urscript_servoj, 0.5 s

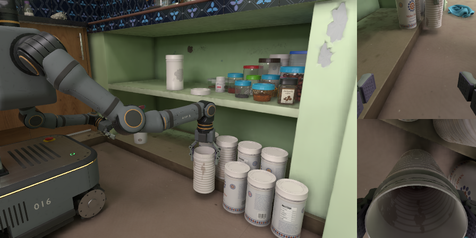R joints 34 26 57 21 -94 -34, 559 -436 171, 0 0 -100, 34 -94 0, 92. L joints 8 13 73 88 -76 -98, 512 98 182, 26 -92 -29, -97 -26 -4, 106. Torso joints 87. Camera -163 -921 599, 72 63 -27, 66 -75 0
servoj([0.5973, 0.4555, 1.0030, 0.3713, -1.6370, -0.5912]) # right
rq_move(33) # right
servoj([0.1349, 0.2218, 1.2804, 1.5287, -1.3272, -1.7029]) # left
rq_move(0) # left
set_torso([0.087])

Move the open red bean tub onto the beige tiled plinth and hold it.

servoj([0.6005, 0.4642, 1.0298, 0.3796, -1.6691, -0.5858]) # right
rq_move(56) # right
